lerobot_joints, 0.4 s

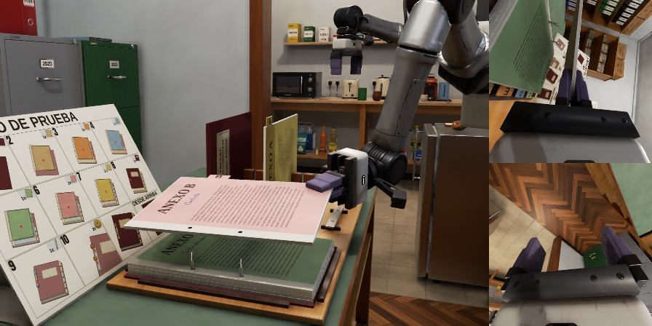R joints 103 -1 -81 74 -80 102 -104, 508 101 330, 0 0 -100, 0 100 0, 94. L joints 33 121 -112 114 -13 -77 81, 17 798 133, 6 99 -14, -6 14 99, 5. Torso joints 332. Base. Camera -500 1403 340, 75 -63 -20, -65 -76 0
{"right_j1.pos": 103.2, "right_j2.pos": -0.6, "right_j3.pos": -81.0, "right_j4.pos": 73.6, "right_j5.pos": -79.6, "right_j6.pos": 102.0, "right_j7.pos": -103.6, "right_grip.pos": 100, "left_j1.pos": 33.2, "left_j2.pos": 120.7, "left_j3.pos": -112.0, "left_j4.pos": 114.2, "left_j5.pos": -12.6, "left_j6.pos": -76.8, "left_j7.pos": 80.6, "left_grip.pos": 5, "t1.pos": 332.1, "forward.pos": 0.0, "left.pos": 0.0, "turn_left.pos": 0.0}

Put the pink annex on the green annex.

{"right_j1.pos": 103.2, "right_j2.pos": -0.6, "right_j3.pos": -81.0, "right_j4.pos": 73.6, "right_j5.pos": -79.6, "right_j6.pos": 102.0, "right_j7.pos": -103.6, "right_grip.pos": 100, "left_j1.pos": 34.0, "left_j2.pos": 116.2, "left_j3.pos": -115.1, "left_j4.pos": 111.5, "left_j5.pos": -13.3, "left_j6.pos": -79.5, "left_j7.pos": 82.4, "left_grip.pos": 0, "t1.pos": 332.2, "forward.pos": 0.0, "left.pos": -0.1, "turn_left.pos": 0.0}
